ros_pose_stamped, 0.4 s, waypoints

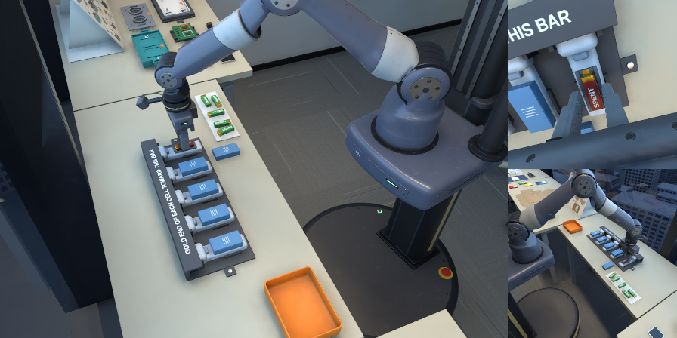R 497 -355 49, -1 1 -100, -20 -98 -1, 27. Base. Camera 863 532 933, -38 -57 -73, -83 55 0
pose: {position: {x: 0.4975, y: -0.3545, z: 0.0491}, orientation: {x: -0.995, y: 0.101, z: 0.007, w: 0.006}}
gripper: {position: 0.0271}
base: {forward: 0.0000, left: 0.0000, turn_left: 0.000}

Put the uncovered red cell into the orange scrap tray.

pose: {position: {x: 0.4975, y: -0.3545, z: 0.0411}, orientation: {x: -0.995, y: 0.098, z: 0.005, w: 0.000}}
base: {forward: 0.0001, left: 0.0001, turn_left: 0.000}
